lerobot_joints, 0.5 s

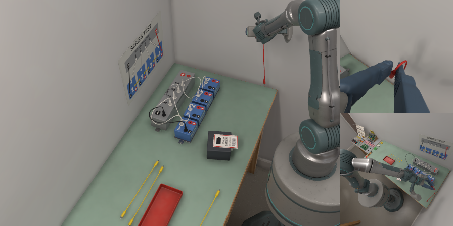R joints 38 19 118 -114 21 -50, 486 -457 412, 38 -71 -59, -88 -47 0, 10. Torso joints 312. Camera -12 893 1447, 41 -52 -75, -83 -56 -7
{"j1.pos": 37.9, "j2.pos": 19.2, "j3.pos": 118.1, "j4.pos": -114.1, "j5.pos": 21.1, "j6.pos": -49.8, "grip.pos": 11, "t1.pos": 312.1}

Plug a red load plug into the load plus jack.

{"j1.pos": 38.2, "j2.pos": 10.3, "j3.pos": 119.5, "j4.pos": -94.1, "j5.pos": 19.1, "j6.pos": -71.3, "grip.pos": 0, "t1.pos": 312.0}
